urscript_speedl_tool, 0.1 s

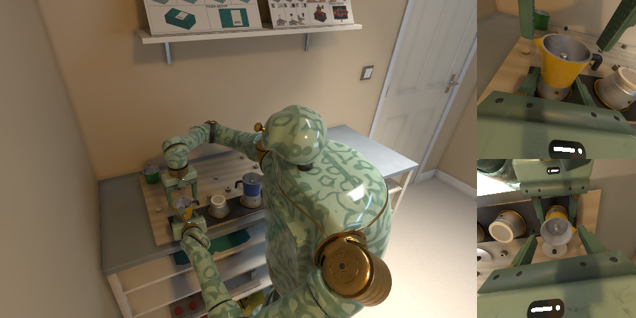R -200 646 748, 1 100 0, -86 1 -51, 80. L -199 725 747, -33 31 89, 94 0 35, 60. Base. Camera 1637, 0 53 85, 100 0 0

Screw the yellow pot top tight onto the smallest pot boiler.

speedl(in_tool([-0.005, 0.001, -0.008, 0.00, -0.01, -2.16]), a=5) # right
rq_move(70) # right
speedl(in_tool([0.000, 0.000, 0.000, 0.00, 0.00, 0.00]), a=5) # left
rq_move(149) # left
set_base([0.000, 0.000, 0.00])
